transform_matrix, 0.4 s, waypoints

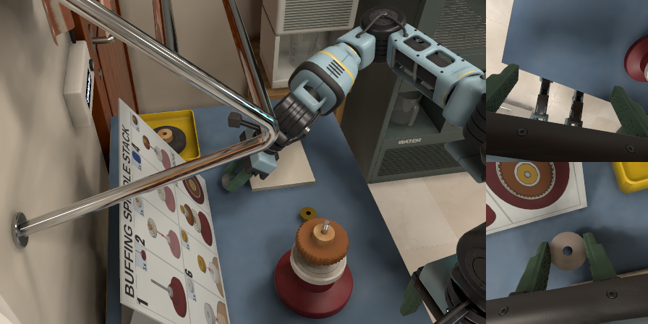R 502 -479 44, 56 -13 -82, -21 -98 1, 40. L 429 57 276, 0 0 -100, 0 -100 0, 110. Base. Camera 730 188 828, -25 -65 -72, -94 34 2
right matrix: 0.801 -0.213 0.559 0.502 -0.168 -0.977 -0.131 -0.479 0.575 0.011 -0.818 0.044; gripper: 0.040
left matrix: 1.000 0.000 0.000 0.429 0.000 -1.000 0.000 0.057 0.000 0.000 -1.000 0.276; gripper: 0.110
base: 0.000 0.000 0.000

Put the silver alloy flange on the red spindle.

right matrix: 0.793 -0.275 0.544 0.492 -0.220 -0.961 -0.165 -0.440 0.568 0.011 -0.823 0.121; gripper: 0.030
left matrix: 1.000 0.000 0.000 0.428 0.000 -1.000 0.000 0.057 0.000 0.000 -1.000 0.276
